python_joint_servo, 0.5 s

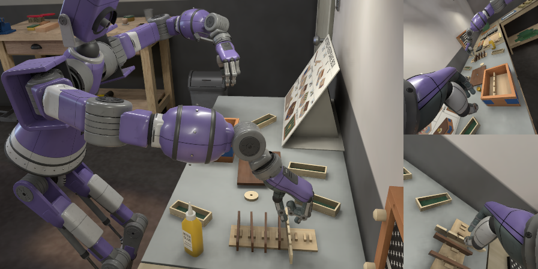R joints 125 40 -111 54 95 -46 16, 707 -329 931, -4 0 -100, 100 0 -4, 5, tips 15 32 124, 15 61 126, 6 43 74, -10 40 66. L joints 135 77 -97 109 121 -56 -34, 478 237 1043, 9 -15 -99, -49 86 -17, 22, tips 15 -29 124, 24 -65 125, 6 -66 125, -10 -40 66. Torso joints 397. Base. Camera 688 -1031 1507, -22 86 -46, 98 21 -6
right.servo_j([2.188, 0.705, -1.942, 0.951, 1.654, -0.796, 0.280])
right.gripper.move(0.005)
right.move_thumb(0.015, 0.032, 0.124)
right.move_index(0.015, 0.061, 0.126)
right.move_middle(0.006, 0.043, 0.074)
right.move_ring(-0.010, 0.040, 0.066)
left.servo_j([2.349, 1.349, -1.695, 1.910, 2.103, -0.974, -0.600])
left.gripper.move(0.022)
left.move_thumb(0.015, -0.029, 0.124)
left.move_index(0.024, -0.065, 0.125)
left.move_middle(0.006, -0.066, 0.125)
left.move_ring(-0.010, -0.040, 0.066)
torso.move(0.397)
base.move(0.000, 0.000, 0.000)

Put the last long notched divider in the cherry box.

right.servo_j([2.160, 0.685, -1.975, 0.923, 1.679, -0.760, 0.280])
right.move_ring(-0.010, 0.040, 0.065)
left.move_index(0.023, -0.066, 0.125)
left.move_middle(0.006, -0.065, 0.125)
left.move_ring(-0.010, -0.041, 0.066)
